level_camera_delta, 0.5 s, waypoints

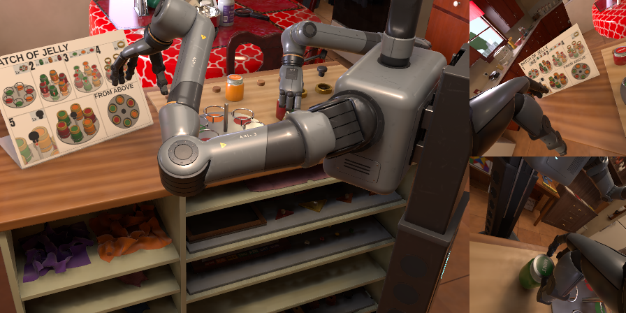R 204 779 1458, -1 100 0, -15 0 -99, 26, tips 17 18 107, 27 76 109, 6 44 66, -13 42 58. L -191 583 1211, 0 100 0, 85 0 -52, 96, tips 17 13 122, 29 -106 123, 6 -107 125, -18 -107 121. Base. Camera 870, 2 54 84, 100 -4 0

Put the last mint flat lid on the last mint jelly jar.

R499505500500500500485t501503499i500496499m500500500r500499501 L500500500
